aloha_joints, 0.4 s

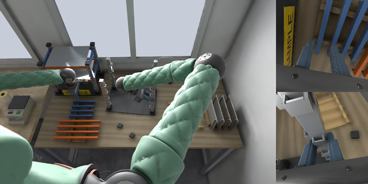R joints 90 31 -126 105 69 -109 -10, 685 -273 174, -1 -82 -57, -100 1 0, 22. L joints 71 49 -97 106 -109 73 -23, 702 226 111, 0 0 -100, -99 -10 0, 32. Torso joints 911. Base. Camera 51 -285 1107, 58 9 -81, 11 -99 -3
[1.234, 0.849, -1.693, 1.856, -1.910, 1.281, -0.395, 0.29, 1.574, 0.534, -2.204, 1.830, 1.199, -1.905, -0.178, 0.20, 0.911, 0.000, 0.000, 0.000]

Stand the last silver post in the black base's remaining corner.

[1.214, 0.853, -1.679, 1.849, -1.899, 1.232, -0.413, 0.29, 1.572, 0.534, -2.204, 1.829, 1.198, -1.901, -0.179, 0.01, 0.911, 0.000, 0.000, 0.000]
